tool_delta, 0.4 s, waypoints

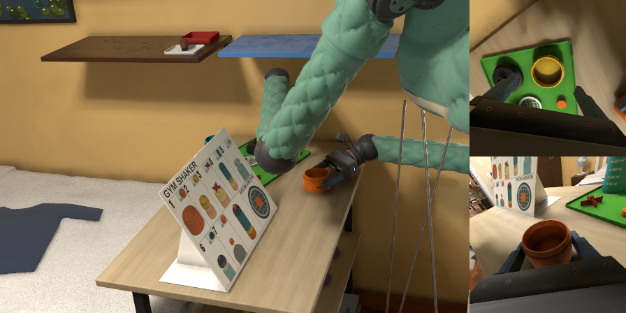R 191 855 1660, -87 29 -39, -40 1 92, 85. L 101 788 1906, 5 99 15, 46 11 -88, 110. Base. Camera 889, -4 41 91, 100 9 0

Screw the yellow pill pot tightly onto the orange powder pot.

R493499502500500500490 L508491519486489520500 B500500500
